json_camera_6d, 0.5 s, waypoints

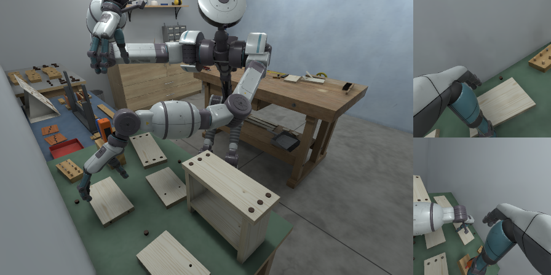R -336 -271 776, 0 85 53, -28 51 -81, 119, tips 21 -14 152, 30 130 154, 6 130 155. L -364 170 772, 1 85 53, 71 -38 59, 119, tips 22 12 152, 30 -128 154, 6 -129 154. Base. Camera 646, 0 -85 -53
{"right": {"position": [-0.336, -0.271, 0.776], "rotation": [0.959, 0.148, -0.240, -0.282, 0.511, -0.812], "gripper": 0.119, "thumb": [0.021, -0.014, 0.152], "index": [0.030, 0.130, 0.154], "middle": [0.006, 0.130, 0.155]}, "left": {"position": [-0.364, 0.170, 0.772], "rotation": [-0.700, -0.375, 0.608, 0.714, -0.379, 0.588], "gripper": 0.119, "thumb": [0.022, 0.012, 0.152], "index": [0.030, -0.128, 0.154], "middle": [0.006, -0.129, 0.154]}, "base": [0.000, 0.000, 0.000]}

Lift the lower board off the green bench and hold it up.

{"right": {"position": [-0.335, -0.271, 0.776], "rotation": [0.959, 0.148, -0.240, -0.282, 0.511, -0.812], "gripper": 0.119, "thumb": [0.021, -0.014, 0.152], "index": [0.030, 0.130, 0.154], "middle": [0.006, 0.130, 0.155]}, "left": {"position": [-0.371, 0.203, 0.787], "rotation": [-0.693, -0.383, 0.610, 0.720, -0.367, 0.588], "gripper": 0.119, "thumb": [0.022, 0.012, 0.152], "index": [0.030, -0.128, 0.154], "middle": [0.006, -0.129, 0.154]}, "base": [0.000, 0.000, 0.000]}
